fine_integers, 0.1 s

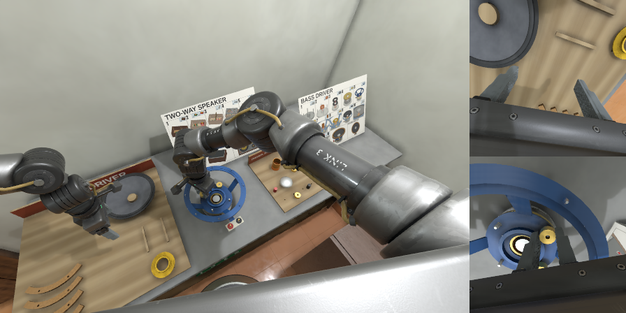R 494 61 72, 0 0 -100, 68 74 0, 24. L 398 354 132, 0 0 -100, -91 -42 0, 88. Base. Camera 124 -11 762, 61 -9 -79, -15 -99 0
49359,6108,7176,11401,29229,-48,2382,39774,35382,13188,-26461,16862,6,8764,0,0,0

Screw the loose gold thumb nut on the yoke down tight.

49378,6085,7192,11237,29310,-53,0,39785,35373,13185,-26452,16850,20,8764,0,1,-5
